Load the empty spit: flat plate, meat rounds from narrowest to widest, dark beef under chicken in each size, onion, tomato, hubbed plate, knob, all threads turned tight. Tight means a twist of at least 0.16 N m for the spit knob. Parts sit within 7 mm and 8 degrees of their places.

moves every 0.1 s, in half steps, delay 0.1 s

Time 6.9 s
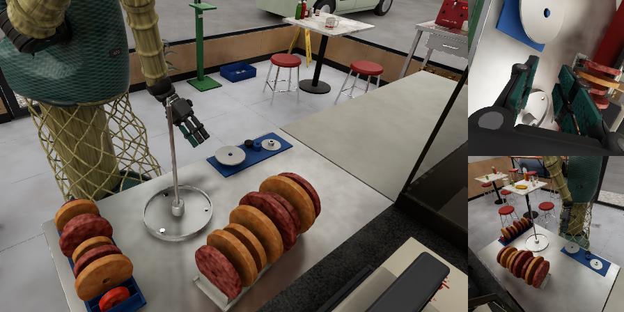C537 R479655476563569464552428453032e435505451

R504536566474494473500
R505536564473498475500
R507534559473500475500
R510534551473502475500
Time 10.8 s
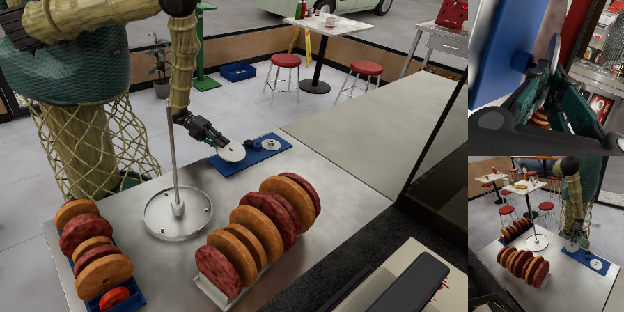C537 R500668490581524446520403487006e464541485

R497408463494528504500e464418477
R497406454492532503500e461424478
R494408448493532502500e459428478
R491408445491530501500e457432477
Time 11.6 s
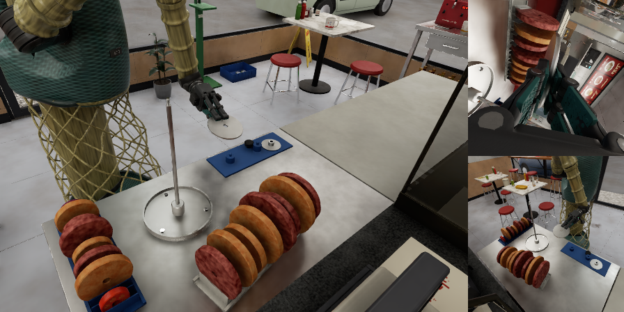C537 R497631472553522418519403487006e446507474

R482410448489528496500e457450490
R480408447488528493500e460440521
R477408448488530493500e460436547
R475408454486530492500e462444541
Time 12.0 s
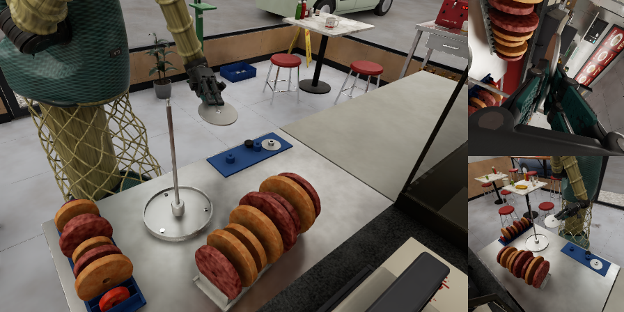C537 R493612460534516407515402489006e436494473

R471410452487530490500e464448555
R471416448487532489500e468456550
R470422450486532486500e472470521
R470434445489522489500e470468523
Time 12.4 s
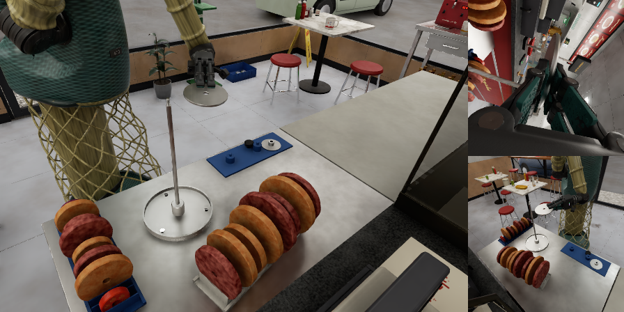C537 R487592449513506401507400494006e427482482

R471448437494512493500e468466533
R476472446
R487496461496502499500
R498506478
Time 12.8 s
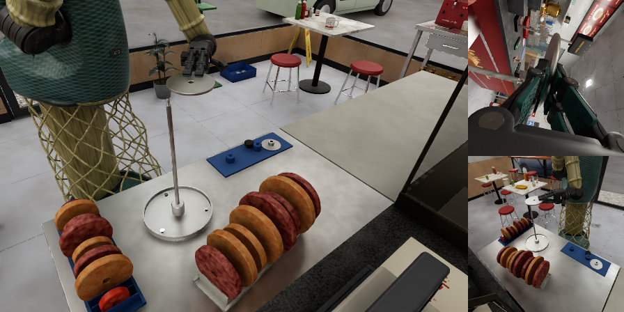C537 R480580435499501400500400499006e421476485

hold
R499498502
hold
R500498500497500501500
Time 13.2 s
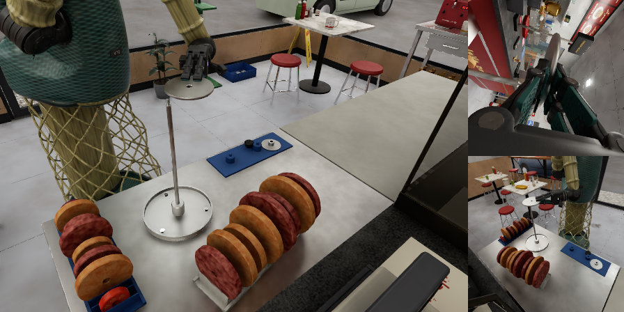C537 R480581432498501400500400499006e421476484

hold
R494498500
R478500496
R464502488
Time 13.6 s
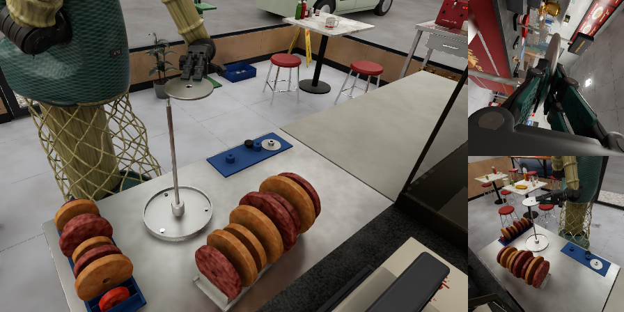C537 R480581432498500400500400500006e421476484

R456504481e488494482
R458504481
R461504485
R473502492
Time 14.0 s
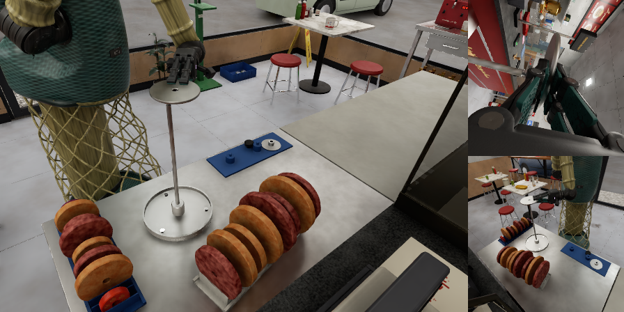C537 R471583428498500400500400500006e418475481

hold
hold
hold
hold
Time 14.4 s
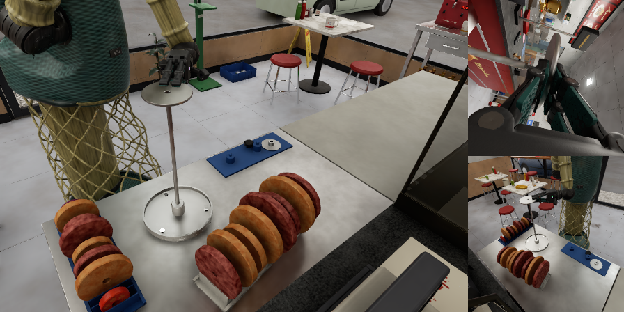C537 R468583427498500400500400500006e418474480

hold
R499496502
R499496502
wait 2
R499498502
R499504504
R499506504
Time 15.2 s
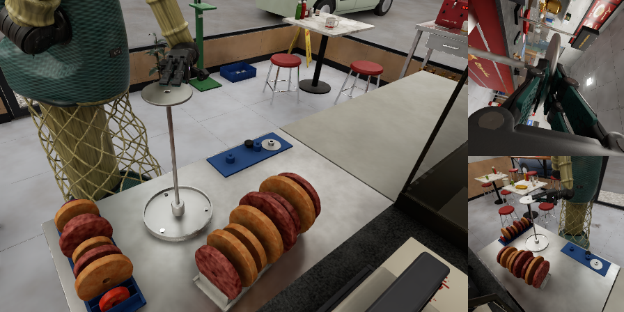C537 R468583427498500400500400500006e417474480

R499506504
R499508502
R499508502
R499508502
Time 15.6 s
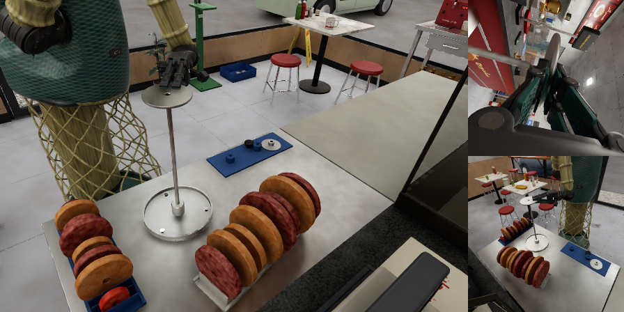C537 R468585427498500400500400500006e419475481

R499508502e507508494
R500508500
R500508500
R499506502
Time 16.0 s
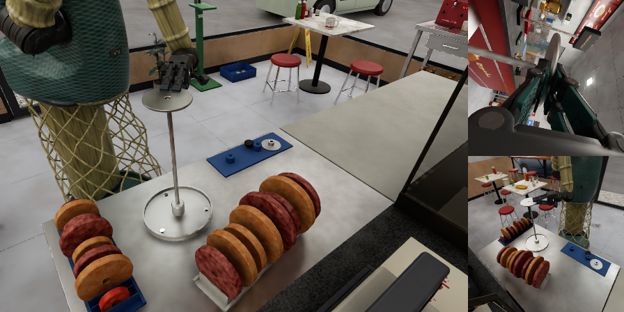C537 R468587427498500400500400500006e421477480

R499506502
R499506502
R500508500
R500508500
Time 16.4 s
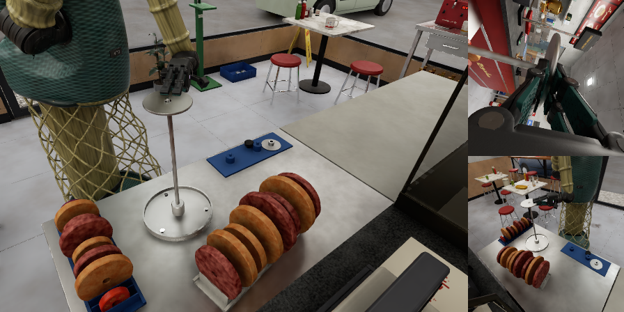C537 R468590427498500400500400500006e422479480

R499508502
R499508502
R499508502
R500504500
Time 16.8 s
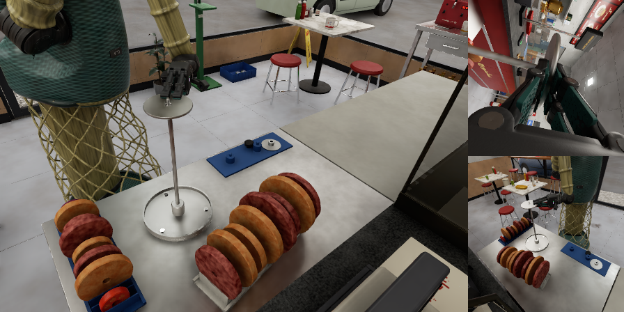C537 R468592427498500400500400500006e424480480

hold
hold
R499514502e516514493
R499536502e530530490
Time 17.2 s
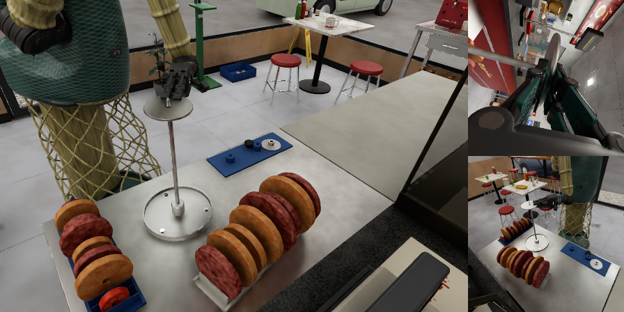C537 R468593427498500400500400500006e425481480

R500562500e548550493
R500580500e561566492
R499592502e566578489
R499598502498500499500e565584487
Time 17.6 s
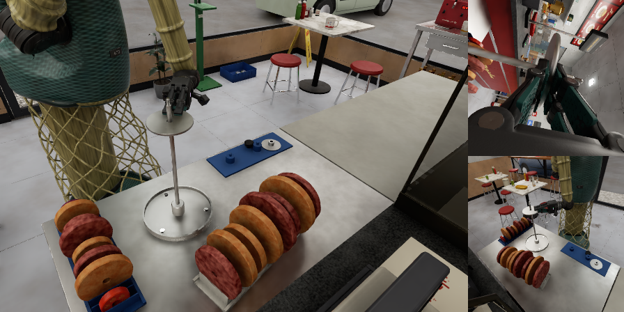C537 R468606427498500400500400500006e435491477

R499600502e563588488
R499598502e559590493
R497598501e554592493
R497598501e549592491
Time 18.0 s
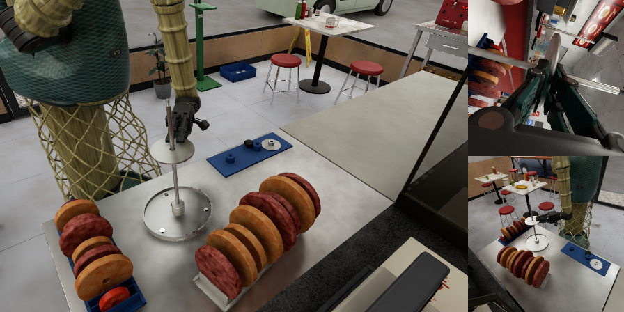C537 R468628427498500400500400500006e449511474

R499598502e544594491
R499598502e538594491
R499598502504500500500e530586490
R499598502511500500500e521576485
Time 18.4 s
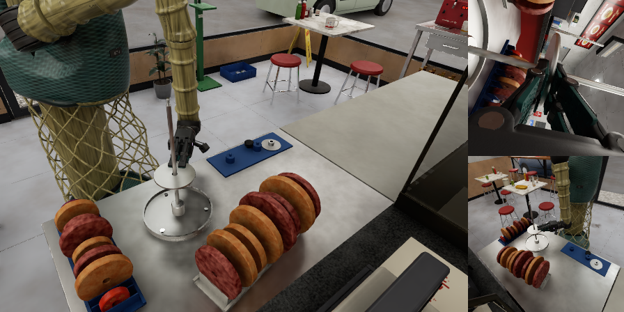C537 R468648427498500400500400500006e458532472

R499584502513500501500e512562479
R498570499511500500500e508552480
R497550501506500500500
R497532501
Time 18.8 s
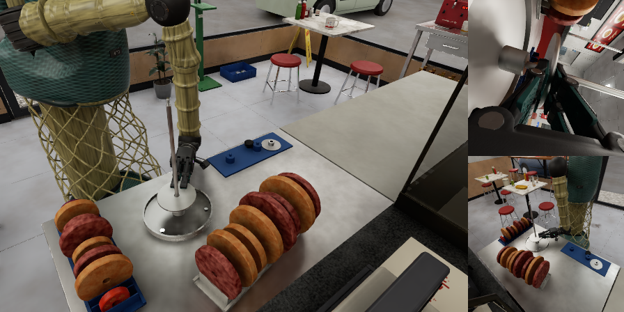C537 R468670427498508400500400492006e462547468

R499514502500500500500
hold
hold
R500498500502500501520
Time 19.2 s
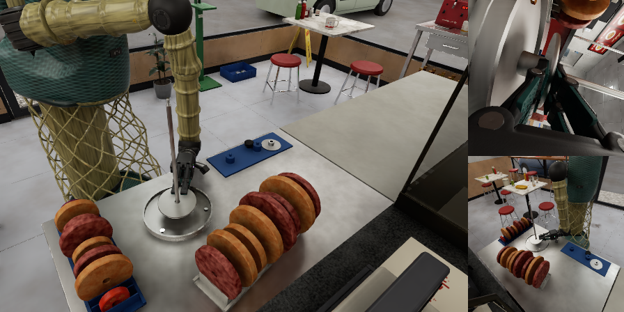C537 R468675427498510400500400490006e463551468

hold
hold
hold
R499498504
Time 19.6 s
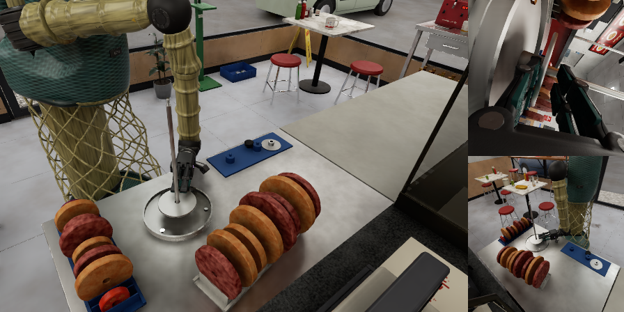C537 R468675427498511401500401489027e462550468

R499498519
R500500534
R501500546e506506517
R502496550e505500519
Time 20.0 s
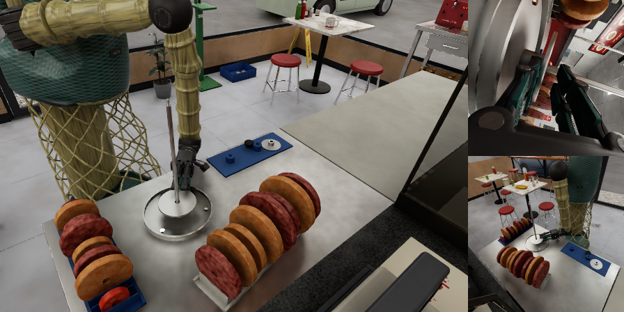C537 R468675431498511401500401489026e463550470

R496476548505502504500e497472512
R493452546512502509503
R488440536519504516500
R482438523526504521500e459406467
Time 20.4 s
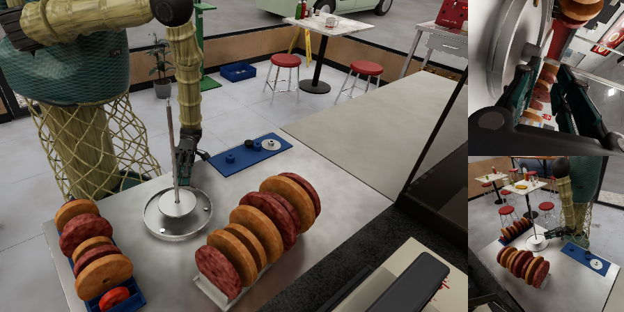C537 R467670442497515401504401485027e463544473

R477438510530504522500e446402447
R472438500530504522500e436404438
R466440489531502521500e426408430
R461442478531502519500e416412424
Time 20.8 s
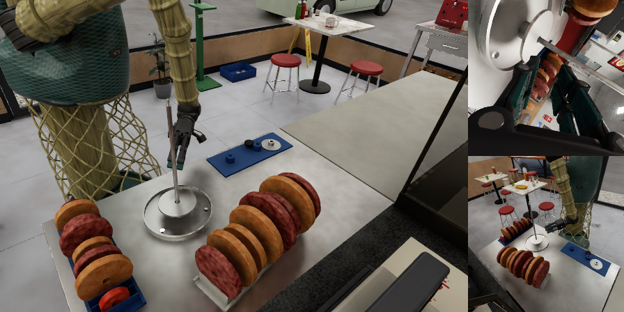C537 R462656445491534406519408465029e452523464

R457446466531502519503e406418416
R454454458531500519500e399430413
R451462451531498519500e389440410
R448466445531498519500e382452407
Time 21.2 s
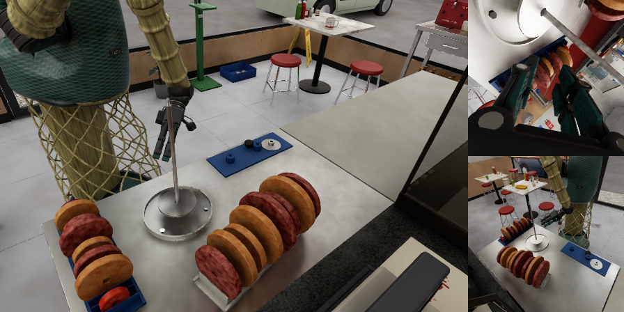C537 R453645438484554417531423444032e431505446

R447472438532498517500e377462409
R448480435532498517500e375474413
R447490432532496517500e378488418
R447496432532494517500e379498425
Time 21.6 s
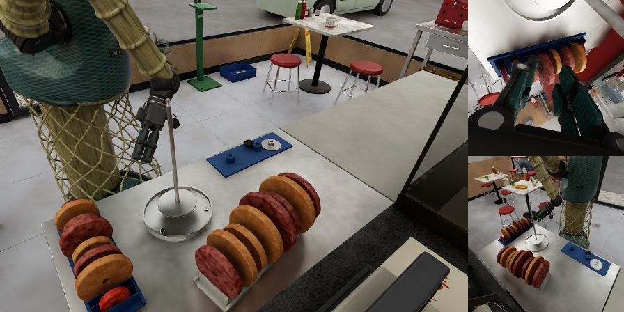C537 R441639425477570432542444429032e404496425

R449500433532494517500e384508429
R453506434530494516500e393518434
R456512438531492514500e404524443
R458518443530490516500e416530450
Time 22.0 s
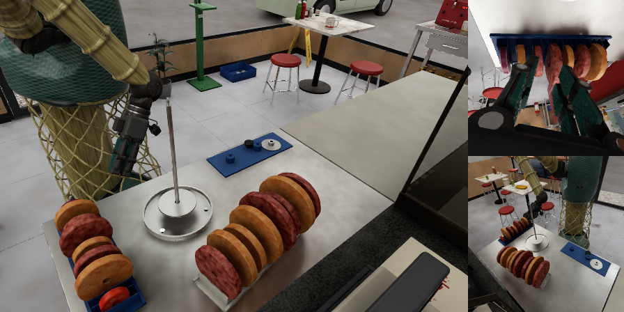C537 R430639410471581450551469420032e378498409

R462520449528490515500e433536457
R468526455526492515500e448538463
R474528466520494510500
R481530477510496506500
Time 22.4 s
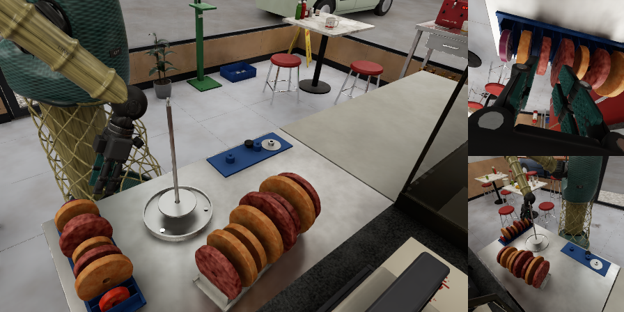C537 R422643399465587465558491419032e362506399

R491516490505496504500
R498504499
R501498503498500499500
hold
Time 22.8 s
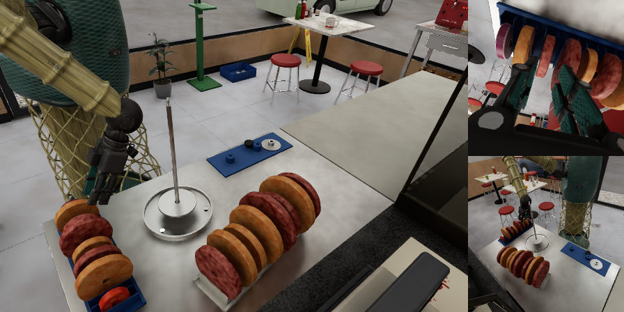C537 R419648394462588471561501421032e361509396

hold
hold
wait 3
R502500501
hold
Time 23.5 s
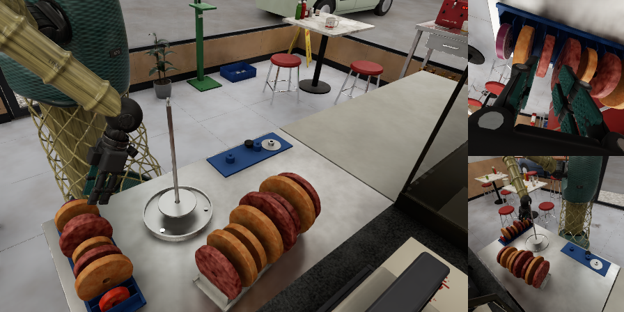C537 R419648394462588471561500421032e361509396

hold
hold
R491514501500500500497
R482530497
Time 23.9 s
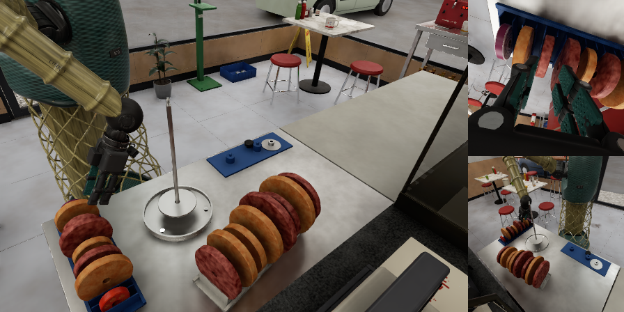C537 R419648394462588471561500421032e361509396

R478546491e498528482
R476554484e498538478
R475558482
R474556483
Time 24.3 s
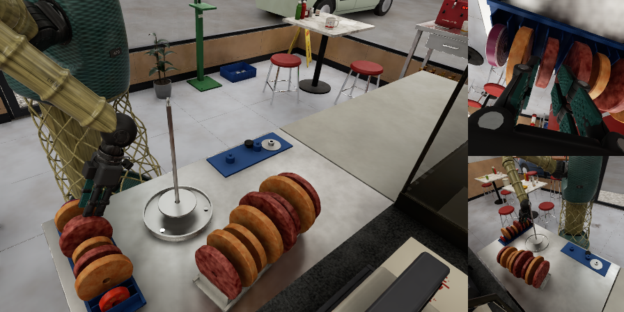C537 R414659392462588471561500420029e361515393

R480546486
R485536490e499526487
R491518494e495516492
hold
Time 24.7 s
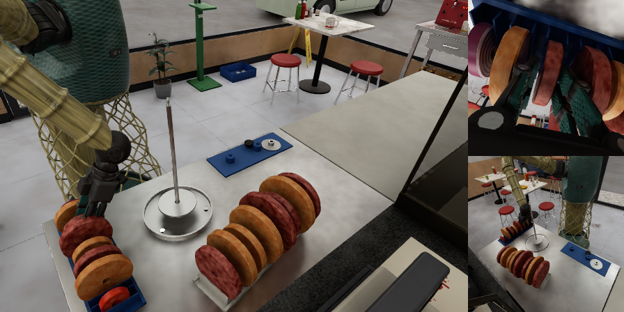C537 R410669389462588471561500421029e363521390

hold
R501498503500500500486
hold
hold
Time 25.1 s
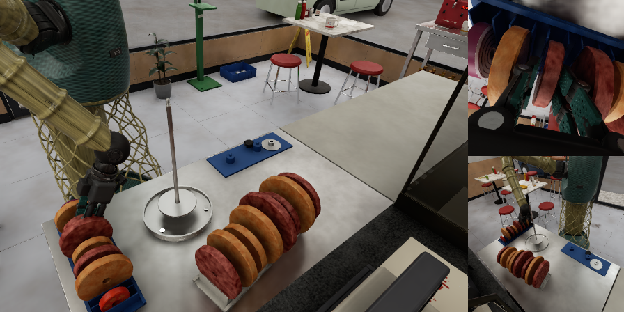C537 R409669389462588471561500421023e362521390

hold
hold
R500500500500500500493
hold
hold
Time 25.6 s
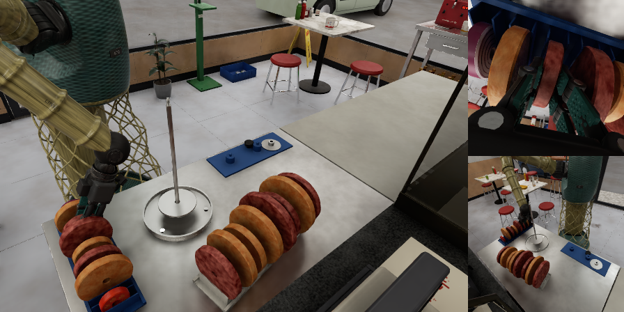C537 R409669389462588471561500421020e362521390

R499480502
R501458503
R502428501496500499500e464456516
R504406501493500497500e453446522
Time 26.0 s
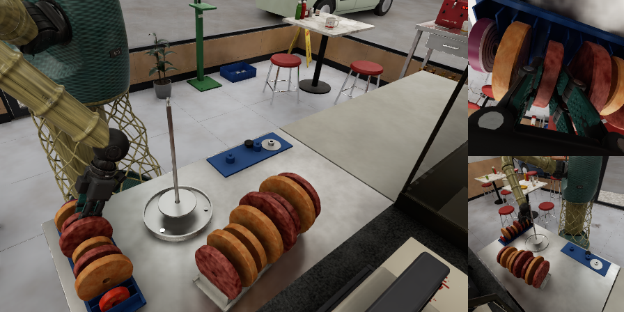C537 R409666388462588471561500421020e360518391

R509396504484502492500e457434533
R514396501477504489500e469430541
R519402501472506485500e478432545
R523408502468506483500e490438543
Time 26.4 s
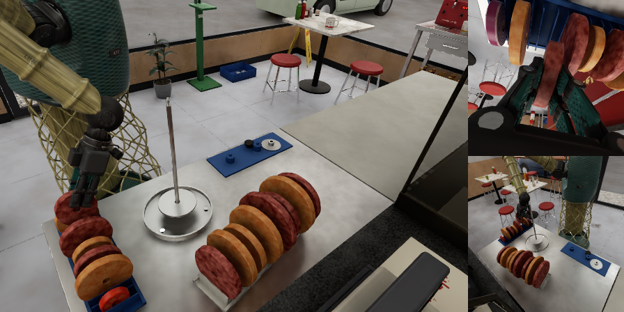C537 R411644389468587462559487420020e350505398

R526412506468506483500e500442545
R529414507468506483500e506444545
R533416509468506483500e512448547
R538416513468504483500e518450548
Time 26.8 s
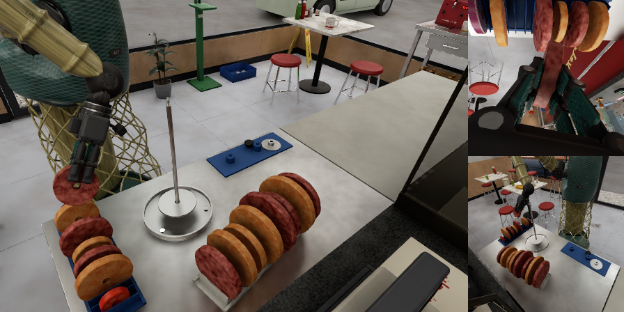C537 R416626389476580445553464423020e348491407

R541416516466504482500e526452549
R544418519466504482500e533454552
R548422521468504483500e541458555
R551424524468504483500e547460555
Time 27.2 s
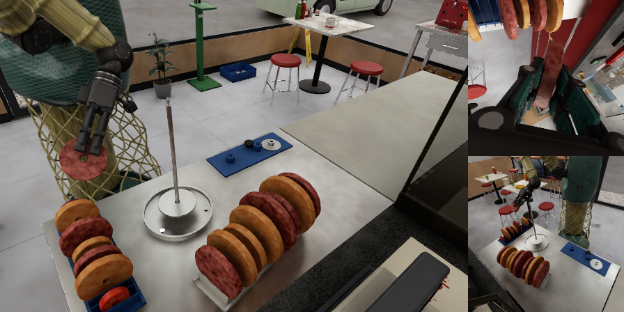C537 R426605393485565426542436436020e353481418

R553428529467504481500e555464556
R555432534467504481500e564466562
R557438542468502483500e571472564
R561442547468502483500e578476565
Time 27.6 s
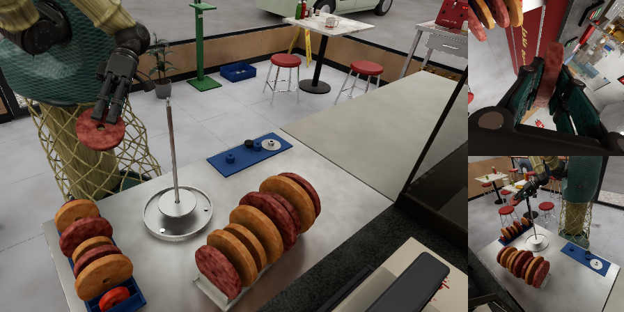C537 R437589399491547412530417453020e365473431

R564450551466502482500e587484568
R565458553467500481500e592490572
R565470560467500481500e598498575
R563478563469500481500e600508573
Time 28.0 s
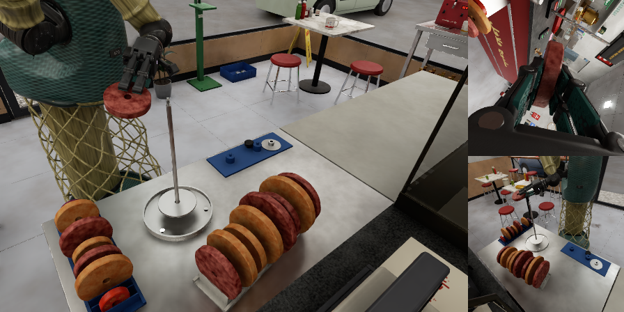C537 R451578410495525403517405474020e383469446

R560494562471498482500e602520568
R554506553472498483500
R538520530481498488500e580524564
R523526507493498495500e555514558
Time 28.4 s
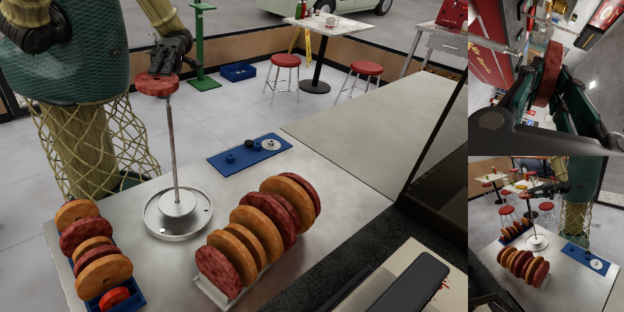C537 R464576423497503400502400497020e405472462

R509516499e527506534
R500504500
hold
hold
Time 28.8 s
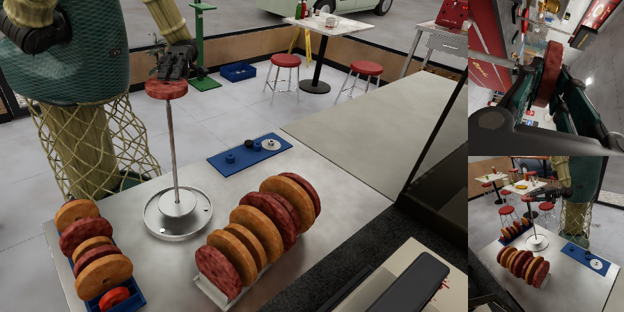C537 R468580424498500400500400500020e413474470

R500512500498500499500
R500524500
R502532501
R500536500
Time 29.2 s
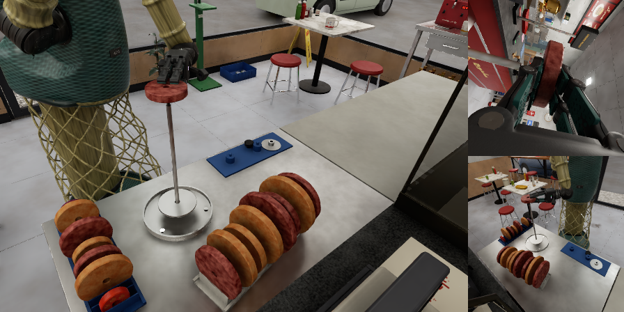C537 R468583424498500400500400500020e415476470

R500538500e534520518
R499540502e541520538
R499556504e550534526
R500578500e555554498
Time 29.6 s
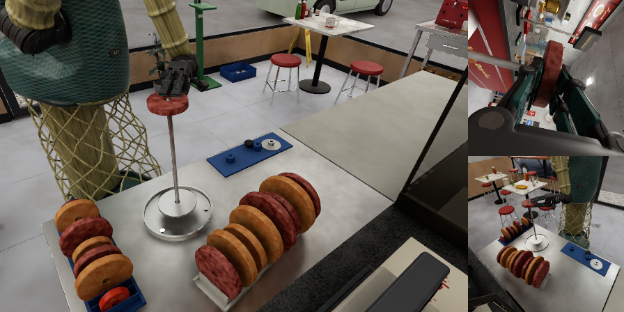C537 R468591424498499400500400501020e423481474

R501592496e563568486
R499598497e566576485
R499598502e563582486
R499598502e561586487
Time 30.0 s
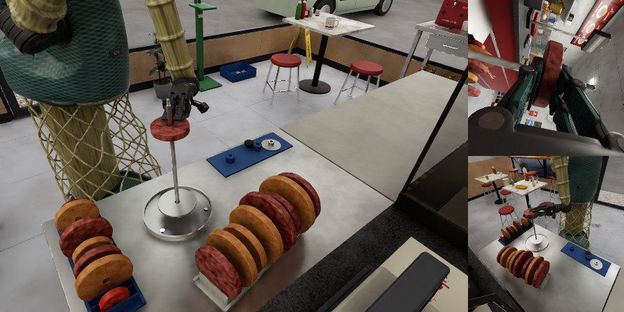C537 R468611424498500400500400500020e437495472

R500600500e556588488
R500600500e552590488
R499600502e547592488
R499598502502500501500e541588488
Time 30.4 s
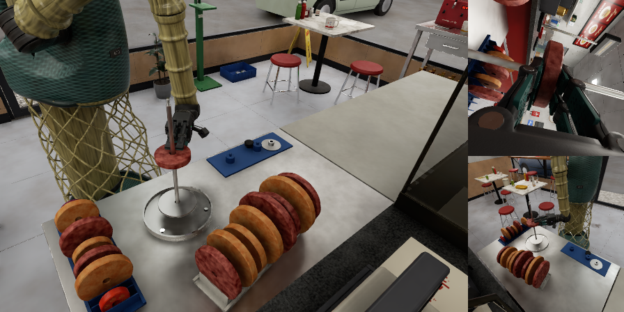C537 R468630424498500400500400500020e450515470

R499598502509500499500e530582479
R499598502515500500500e519570473
R497586501517498500500e511558472
R498572499515498500500
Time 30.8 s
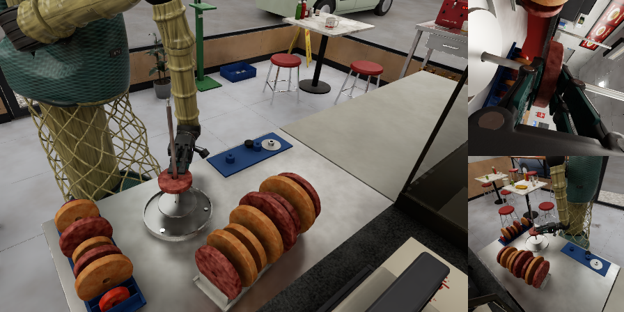C537 R468653424498504400500400496020e457534466

R500550500511500500500
R500532500506500500500
R499514502
hold
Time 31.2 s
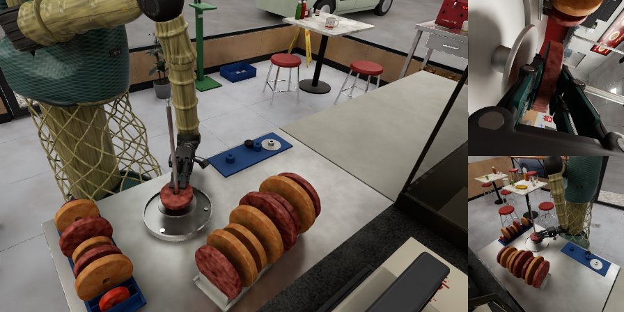C537 R468667424498513401500401487020e459542463

R500498500
hold
hold
hold
hold
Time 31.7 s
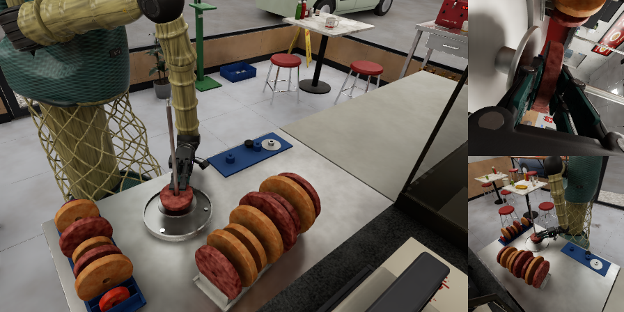C537 R468668424499514401500401486020e459542463

R498498499
hold
hold
R498500499500502500510
R498500499500502500506
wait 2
